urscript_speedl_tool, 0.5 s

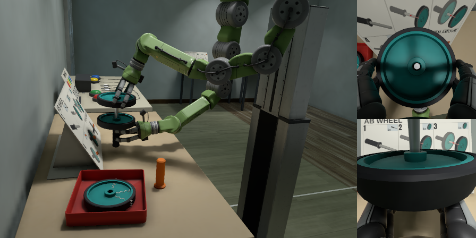R -238 453 1129, -95 12 -28, -28 0 96, 23, tips 19 -19 146, 18 19 146, -18 20 146, -18 -20 146. L -229 298 1128, -43 90 -4, -15 -3 99, 126, tips 19 84 140, 18 -85 139, -18 -81 141, -18 81 141. Base. Camera 536, 2 31 95, 100 -7 0

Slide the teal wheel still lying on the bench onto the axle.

speedl(in_tool([0.000, 0.000, 0.000, 0.00, 0.00, 0.00]), a=5) # right
rq_move(239) # right
set_thumb([0.000, 0.000, 0.000]) # right
set_index([0.000, 0.000, 0.000]) # right
set_middle([0.000, 0.000, 0.000]) # right
set_ring([0.000, 0.000, 0.000]) # right
speedl(in_tool([-0.048, -0.003, 0.106, 0.00, 0.00, 0.00]), a=5) # left
rq_move(0) # left
set_thumb([0.001, -0.003, 0.000]) # left
set_index([0.000, 0.000, 0.000]) # left
set_middle([0.000, 0.000, 0.000]) # left
set_ring([0.000, 0.000, 0.000]) # left
set_base([0.000, 0.000, 0.000])
